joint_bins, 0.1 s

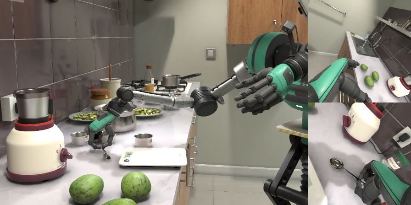R joints 31 43 0 70 39 -66 -3, 565 -526 908, -2 -1 -100, 98 -20 -2, 0, tips 18 36 107, 19 53 107, 6 43 70, -10 41 62, -22 40 56. L joints 52 30 -48 141 13 -100 134, 441 7 1176, 55 -71 -44, -74 -66 15, 96, tips 15 12 123, 21 -106 124, 4 -106 125, -13 -107 122, -28 -104 102. Torso joints 311. Camera 1128 585 1318, -58 -80 -19, -81 59 0

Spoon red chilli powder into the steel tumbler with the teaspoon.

129 129 128 129 128 126 129 0 128 128 128 128 128 128 128 128 128 128 128 128 128 128 128 128 128 128 128 128 128 128 255 128 128 128 128 128 128 128 128 128 128 128 128 128 128 128 128
